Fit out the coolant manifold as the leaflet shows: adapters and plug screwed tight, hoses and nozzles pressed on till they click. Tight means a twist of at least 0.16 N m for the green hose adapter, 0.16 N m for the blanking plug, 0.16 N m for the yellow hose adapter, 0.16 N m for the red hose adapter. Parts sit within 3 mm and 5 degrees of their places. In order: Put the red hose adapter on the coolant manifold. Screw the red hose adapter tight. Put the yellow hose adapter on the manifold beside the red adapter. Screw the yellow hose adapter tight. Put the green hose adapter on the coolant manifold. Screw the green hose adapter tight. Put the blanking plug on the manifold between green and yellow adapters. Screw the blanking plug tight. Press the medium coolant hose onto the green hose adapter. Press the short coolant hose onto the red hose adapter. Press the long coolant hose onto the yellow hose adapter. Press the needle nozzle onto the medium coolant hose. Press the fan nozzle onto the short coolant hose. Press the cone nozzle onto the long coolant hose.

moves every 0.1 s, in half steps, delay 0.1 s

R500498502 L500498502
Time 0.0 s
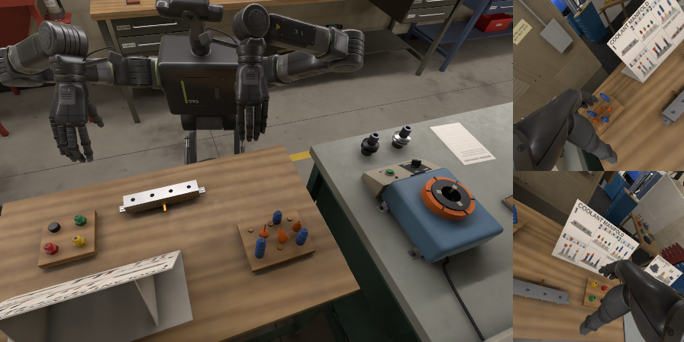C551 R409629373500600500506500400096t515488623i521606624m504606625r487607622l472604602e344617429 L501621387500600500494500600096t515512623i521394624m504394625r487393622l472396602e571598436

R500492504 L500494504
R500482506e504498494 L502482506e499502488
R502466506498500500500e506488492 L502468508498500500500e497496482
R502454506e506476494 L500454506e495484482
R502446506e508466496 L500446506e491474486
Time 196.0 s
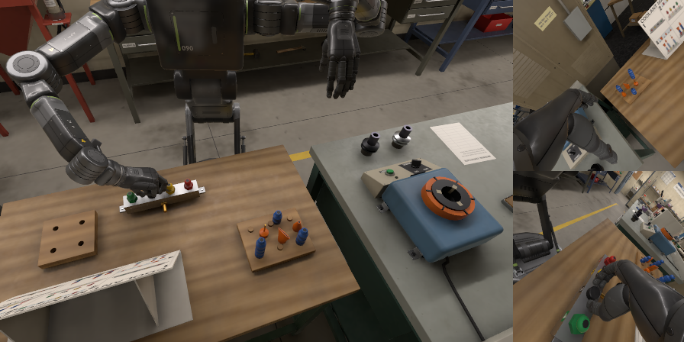C551 R430684372501600500589499545036t517522624i524573625m507573625r490542559l478541554e363614415 L555604411500600500494500600096t515512623i521394624m504394625r487393622l472396602e600595485

R498476502498444500500t499499500i499499500r499500503l500500503
R498484502498414502500t499500500i500496500m500499500r500500502l500500502
R500492500498392502500r500500502l500500502
R502494500500384502500r500499503
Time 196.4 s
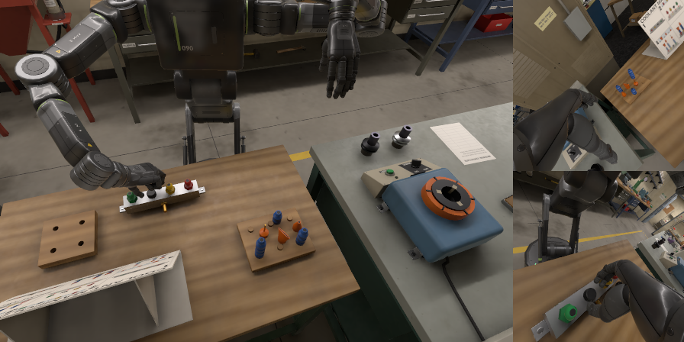C551 R430680373501600499560500580039t516520625i523574625m506574625r490541564l478540558e371612410 L555604411500600500494500600096t515512623i521394624m504394625r487393622l472396602e600595485

R500496500500380502500
R498496502498380502500
R498494502498380500500e562474481
R498494502498380500500e548456486
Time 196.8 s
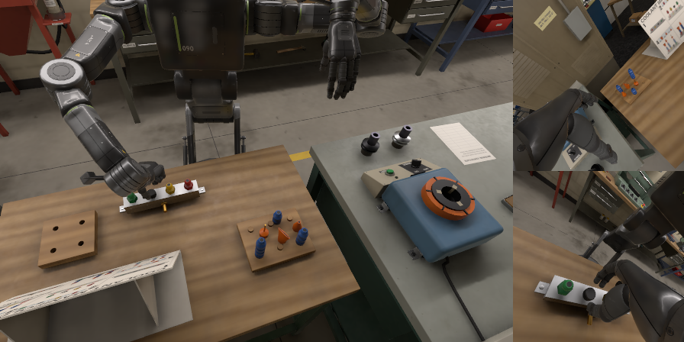C551 R431680373501600499485501599038t515520625i523574625m506573625r490540566l478539559e389611404 L555604411500600500494500600096t515512623i521394624m504394625r487393622l472396602e600595485

R496494503498380502500
R496496503498382502500
R498496502498382502500
R498496502498382502500e492456501
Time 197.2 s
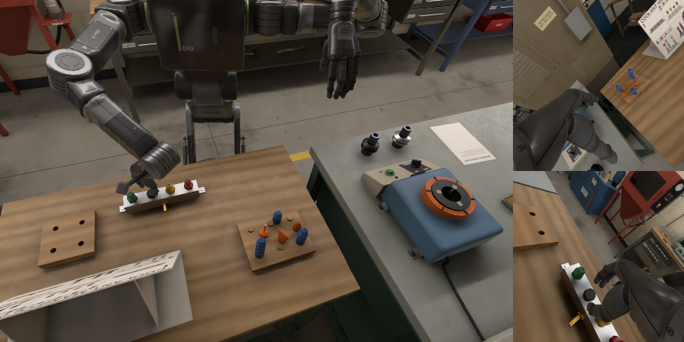C551 R431679373501600499418501557038t515520625i523574625m506573625r490540566l478539559e395603402 L555604411500600500494500600096t515512623i521394624m504394625r487393622l472396602e600595485

R496494503498382502500
R496494503500382500500
R496494503500382500500e455470510
R496494503500384500500
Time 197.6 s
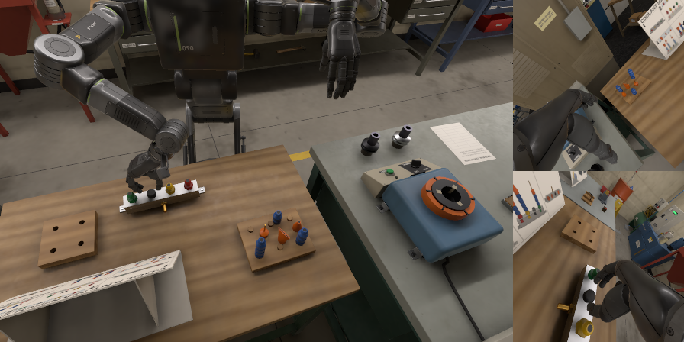C551 R430678373501600500402501480038t515520625i523574625m506573625r490540566l478539559e392595403 L555604411500600500494500600096t515512623i521394624m504394625r487393622l472396602e600595485

R499490504498402500500
R498478502498434500500
R500468500500458500500
R500460500500466500500
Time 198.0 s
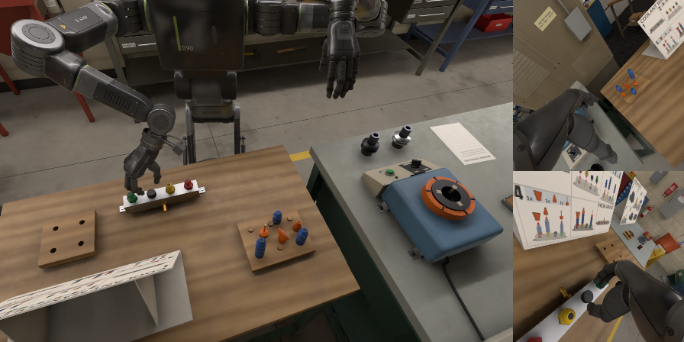C551 R430676373501600499430500429038t515520625i523574625m506573625r490540566l478539559e382589406 L555604411500600500494500600096t515512623i521394624m504394625r487393622l472396602e600595485

R502456500500464500500
R504454499500462500500
R506454499500460500500
R508454499500460498500
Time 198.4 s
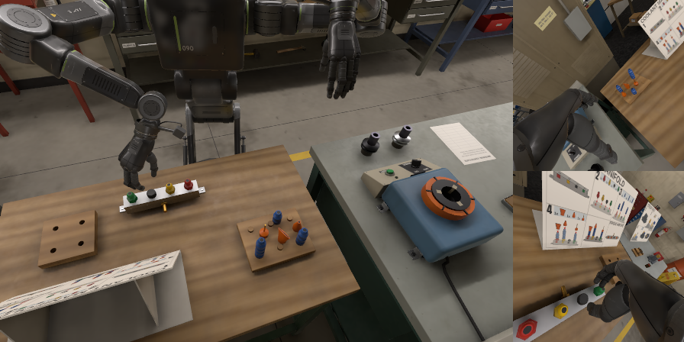C551 R431667373500600500449500414038t515520625i523574625m506573625r490540566l478539559e376583409 L555604411500600500494500600096t515512623i521394624m504394625r487393622l472396602e600595485

R511458496500462498500
R515462493500466500500
R517468493500468500500
R519474493500470500500
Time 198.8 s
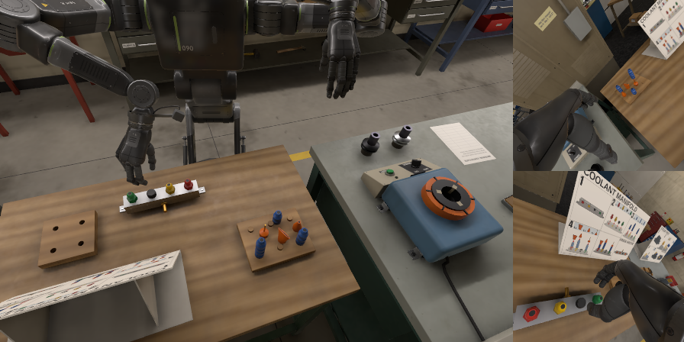C551 R434659372500600500473500404038t515520625i523574625m506573625r490540566l478539559e371578413 L555604411500600500494500600096t515512623i521394624m504394625r487393622l472396602e600595485

R521480494500470500500
R525484492500472498500
R527488491500472498500
R531492489500470498500e508494499
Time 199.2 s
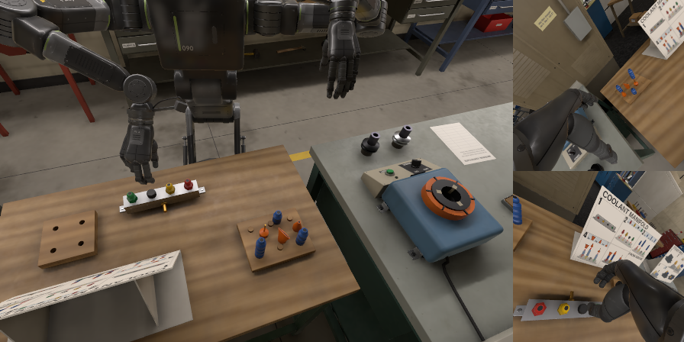C551 R439656371501600500492500400038t515520625i523574625m506573625r490540566l478539559e370576414 L555604411500600500494500600096t515512623i521394624m504394625r487393622l472396602e600595485

R534496488498466500500
R538498487498462500500
R538498487500462500500
R534498486500466500500
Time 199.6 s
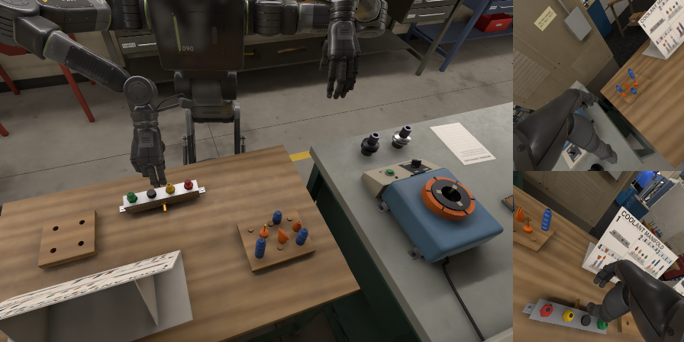C551 R446655368500600499516499401038t515520625i523574625m506573625r490540566l478539559e372575413 L555604411500600500494500600096t515512623i521394624m504394625r487393622l472396602e600595485

R529498489500472498500
R521498494500478498500
R513498496500486498500
R506498499500492500500
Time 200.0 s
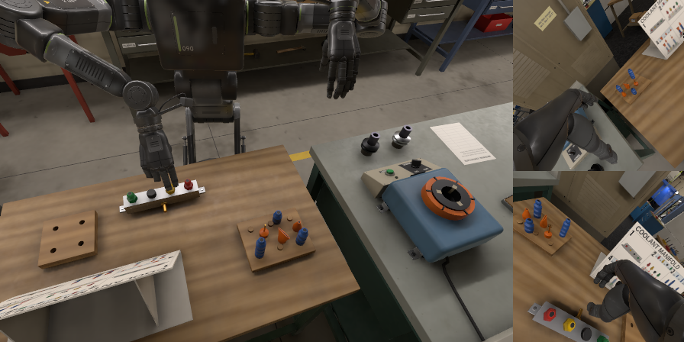C551 R452655366501600500534500406038t515520625i523574625m506573625r490540566l478539559e373576412 L555604411500600500494500600096t515512623i521394624m504394625r487393622l472396602e600595485

R502498500500496500500
hold
hold
hold
B500503503
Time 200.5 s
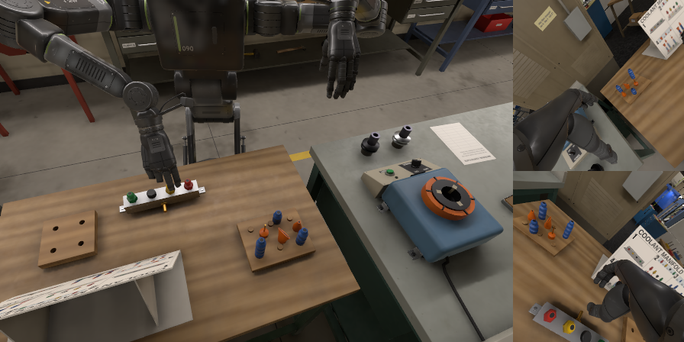C551 R453655366500600500537500407038t515520625i523574625m506573625r490540566l478539559e374576412 L555604411500600500494500600096t515512623i521394624m504394625r487393622l472396602e600595485

B501512511
B503525524
B504539536
B504548544
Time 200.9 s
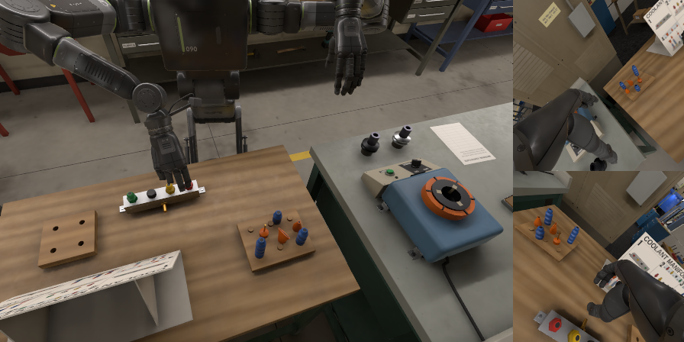C551 R463655365501600500541499409038t515520625i523574625m506573625r490540566l478539559e381576409 L563603415501600500490500599096t515512623i521394624m504394625r487393622l472396602e605595489

B505554549
B505554551
B504551549
B503544542
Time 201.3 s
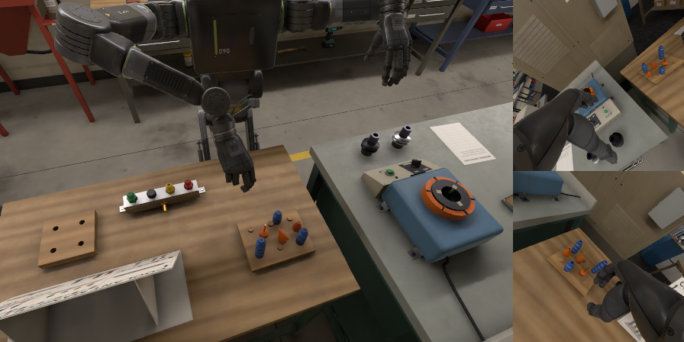C551 R505655367500600500553500415038t515520625i523574625m506573625r490540566l478539559e414576398 L598605429499600500476499597096t515512623i521394624m504394625r487393622l472396602e625595508

B503535532
B502522520
hold
hold
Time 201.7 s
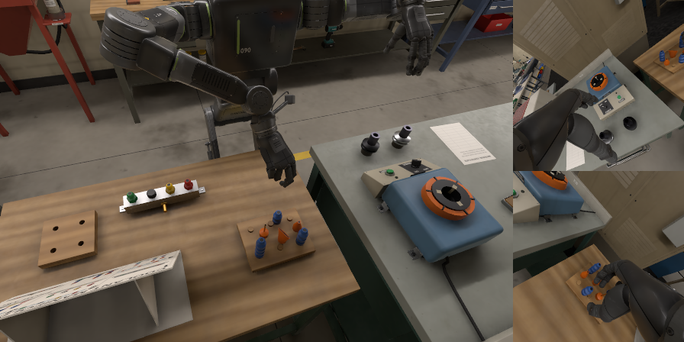C551 R528655371500600500560500420038t515520625i523574625m506573625r490540566l478539559e437576394 L614604441499600500468500595096t515512623i521394624m504394625r487393622l472396602e637595523

hold
hold
hold
hold
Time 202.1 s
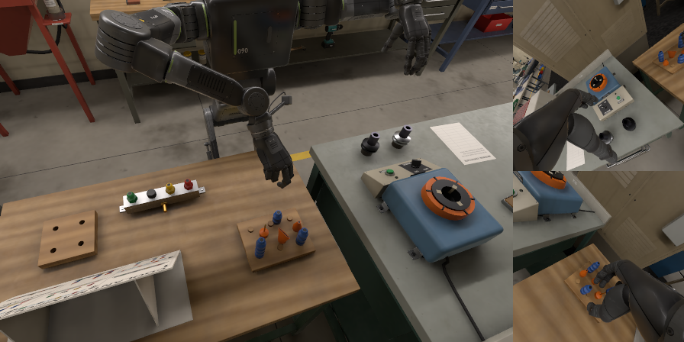C551 R525655370501600500560499420038t515520625i523574625m506573625r490540566l478539559e437576394 L612604440500600500468500595096t515512623i521394624m504394625r487393622l472396602e637595523

hold
hold
hold
hold
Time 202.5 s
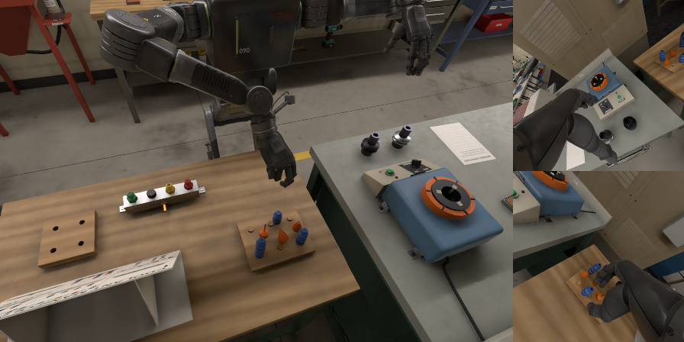C551 R527655371500600500560500420038t515520625i523574625m506573625r490540566l478539559e438576394 L614604441499600500468500595096t515512623i521394624m504394625r487393622l472396602e637595524

hold
E495499
E476495
E445489
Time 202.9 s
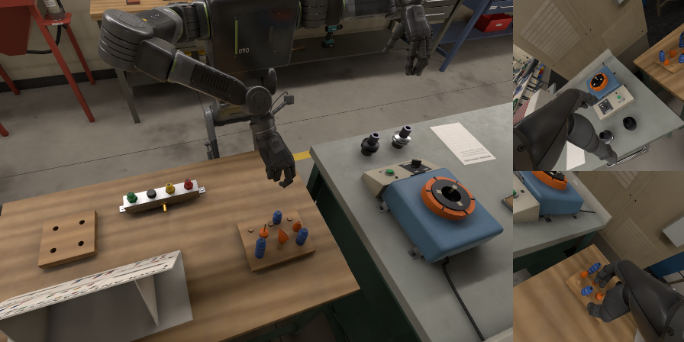C551 R526655370501600500560500420038t515520625i523574625m506573625r490540566l478539559e438576394 L613604441500600500468500595096t515512623i521394624m504394625r487393622l472396602e637595524

E415483
E399481
E406482
E433487
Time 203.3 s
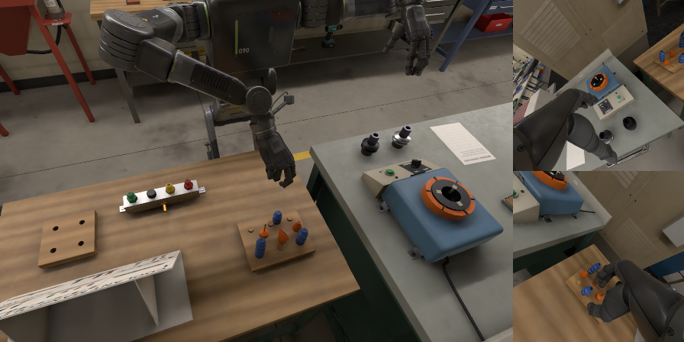C551 R526655370501600500560500420038t515520625i523574625m506573625r490540566l478539559e438576394 L613604441500600500468500595096t515512623i521394624m504394625r487393622l472396602e637595524

hold
hold
hold
hold
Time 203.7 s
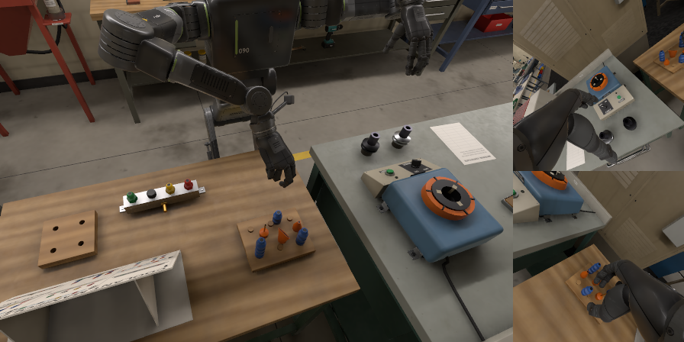C551 R526655370501600500560500420038t515520625i523574625m506573625r490540566l478539559e438576394 L613604441500600500468500595096t515512623i521394624m504394625r487393622l472396602e637595524

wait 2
R504498489t500501500i500499500m500499500
R513498475t500504499m500498499r500500499
R528498450500502500500t500508499i500497500m500496499r500500497l501500498
R539498430500504500500t499500500i500499500m500500501r501500500l500500501
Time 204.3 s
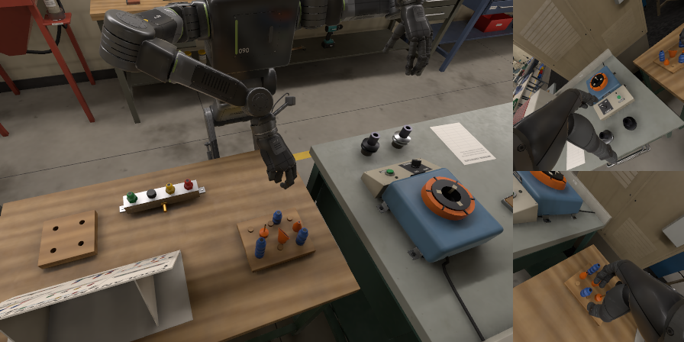C551 R528655368500600500560500420036t516522624i523573625m506572625r490540566l478539559e439576394 L613604441500600500468500595096t515512623i521394624m504394625r487393622l472396602e637595524

R550500415m500501500r500500501
R553504407500504500500m500502500
R553518408t500498500m500501500
R547534418497504499500
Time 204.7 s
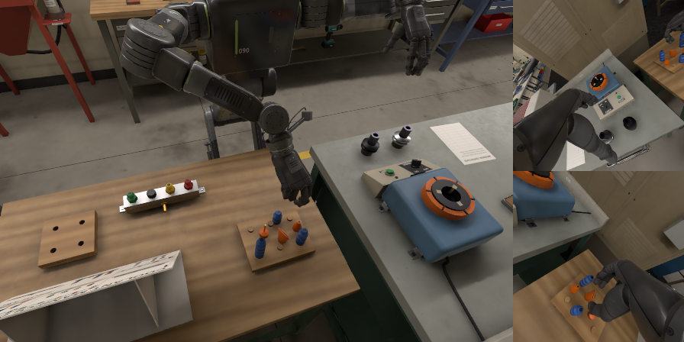C551 R537656353500600501558501418035t515522624i523572625m506572625r490540566l478539560e451580392 L613604441500600500468500595096t515512623i521394624m504394625r487393622l472396602e637595524

R533554437497504499500
R522564455
R510558478
R503544492497502499500
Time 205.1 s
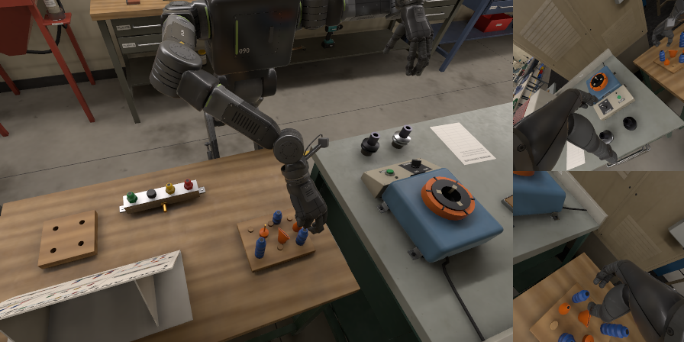C551 R545665340500600501556501417036t515521624i523572625m506573625r490540566l478539560e463590391 L613604440500600500468500595096t515512623i521394624m504394625r487393622l472396602e637595524

R499528498
R498516501
R498506501500500500500
hold
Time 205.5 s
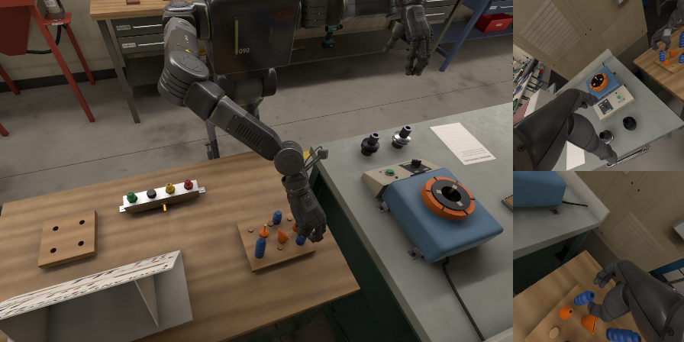C551 R546672338500600500555500417036t515521624i523572625m506573625r490540566l478539560e465595391 L613604440500600500468500595096t515512623i521394624m504394625r487393622l472396602e637595524

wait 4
R496496502
hold
hold
R496498502
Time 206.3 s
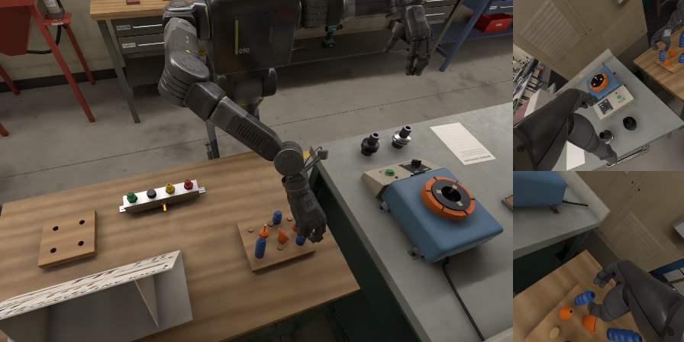C551 R546672338500600500555500417036t515521624i523572625m506573625r490540566l478539560e465595391 L613604440500600500468500595096t515512623i521394624m504394625r487393622l472396602e637595524

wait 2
R496502502
R496508502
R496520502
R498526501
R498532501
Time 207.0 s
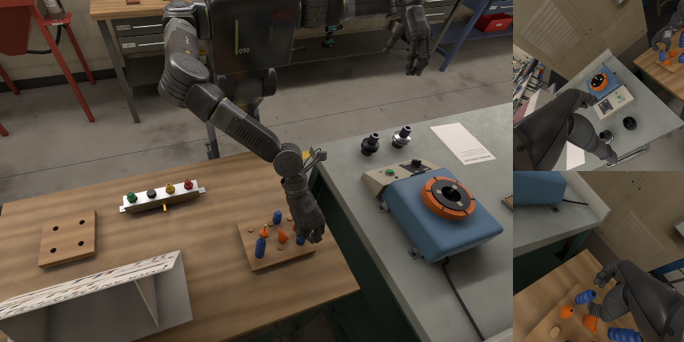C551 R546674338500600500555500417036t515521624i523572625m506573625r490540566l478539560e465596391 L613604440500600500468500595096t515512623i521394624m504394625r487393622l472396602e637595524

R499530503
R499524503
R498516501
R496508502
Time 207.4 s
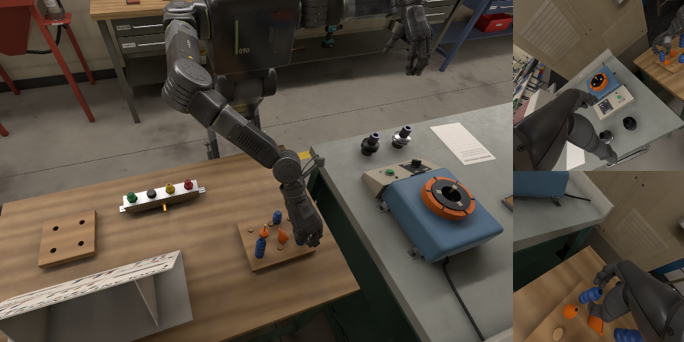C551 R546680339500600500555500417036t515521624i523572625m506573625r490540566l478539560e467600391 L613604440500600500468500595096t515512623i521394624m504394625r487393622l472396602e637595524

hold
hold
R498498501
hold
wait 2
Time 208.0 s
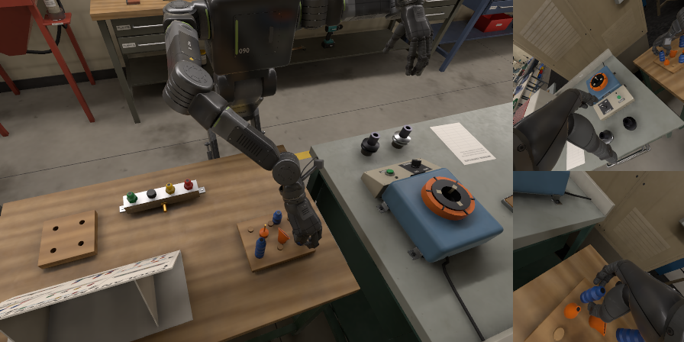C551 R546682339500600500555500417036t515521624i523572625m506573625r490540566l478539560e467601391 L613604440500600500468500595096t515512623i521394624m504394625r487393622l472396602e637595524

Rt500505500i500496500m500495500
hold
Rt500505500i500496500m500495500
Rt500504500i500496500m500495500
Rt500504500i500496500m500495500
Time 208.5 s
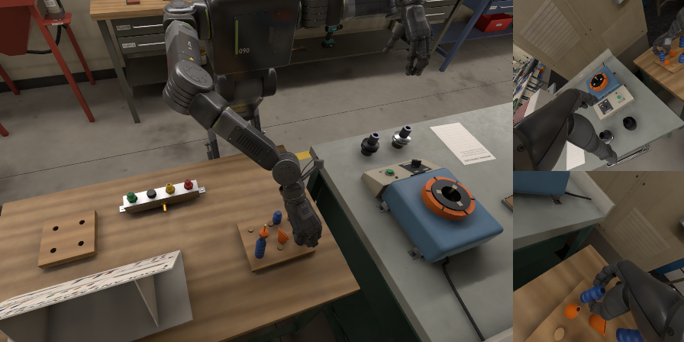C551 R546682339500600500555500417026t515526624i523568625m506567625r490540566l478539560e467601391 L613604440500600500468500595096t515512623i521394624m504394625r487393622l472396602e637595524

Ri500496500
Rt500505499i500499500m500497499l501500499
Rt502517495i499494498m499493497r500500497l501500498
R496490502500502500500t503525491i499490497m499489495l501500497
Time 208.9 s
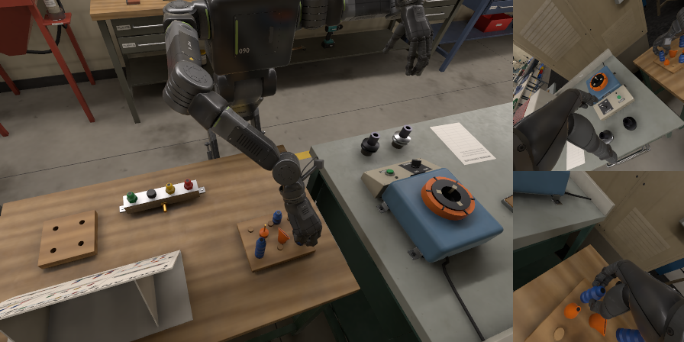C551 R546682339500600500555500417021t515528624i524565625m506564626r490540566l479539560e467601391 L613604440500600500468500595096t515512623i521394624m504394625r487393622l472396602e637595524

R496476502500504500500t502521493i499491497m499490496r500500497
R490450502500508500500i499489497m500489496r500500497l501500497
R478424505500514500500t501518494i498490497r500500497
R455410511500518500500t501517494m500490496r500500497l500500498
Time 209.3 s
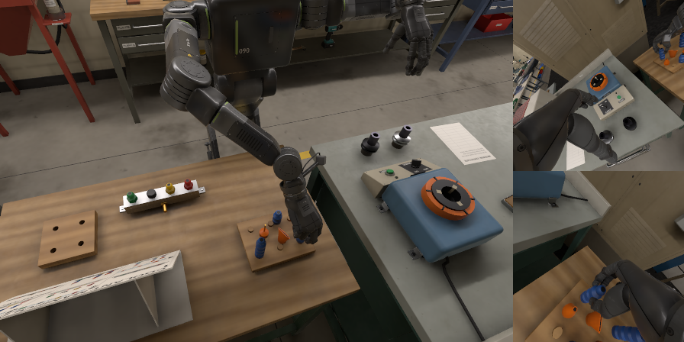C551 R545676339500600500552500415018t515531624i524564625m506564625r490540562l479540556e466598391 L613604440500600500468500595096t515512623i521394624m504394625r487393622l472396602e637595524

R429410518500520500500t501515496i499492498m500491497r500500497l500500498
R408428523502520499500t501514496i499493498m500492497l500500498
R394448527502520499500t500513496m500493497r500501497l500501498
R384468530502520499500i499494498l500501498
